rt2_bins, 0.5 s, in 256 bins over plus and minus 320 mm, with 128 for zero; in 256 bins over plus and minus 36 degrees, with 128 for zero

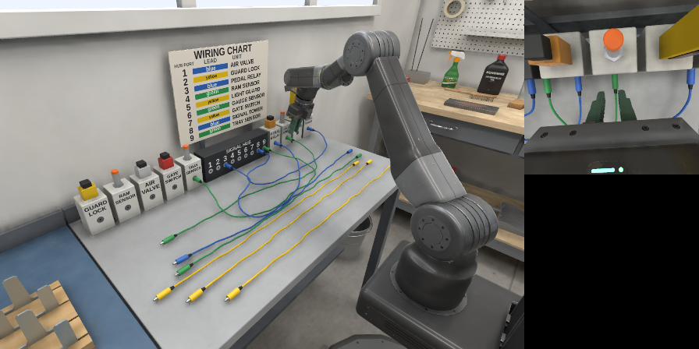R 713 -296 88, 26 0 -96, 2 -100 0, 21. Base. Camera 16 627 556, 59 -63 -51, -72 -69 1

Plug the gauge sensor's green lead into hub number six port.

0 110 172 139 127 128 182 205 128 128 128
